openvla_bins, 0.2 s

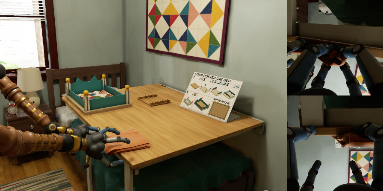R -125 259 1235, 79 19 58, -17 -85 50, 130, tips 0 -75 179, 75 0 179, 0 75 179, -74 0 179. L -215 252 1361, 93 26 27, -37 55 75, 13, tips 0 16 178, 16 2 179, -3 -17 179, -17 -3 178. Base. Camera 645, 2 -96 -29

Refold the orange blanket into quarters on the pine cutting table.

127 129 129 128 126 128 160 128 132 128 124 128 128 128 124 128 132 128 128 128 128 128 128 128 128 0 128 128 128 128 128 128 128 128 128 128 128 128 128 128 128
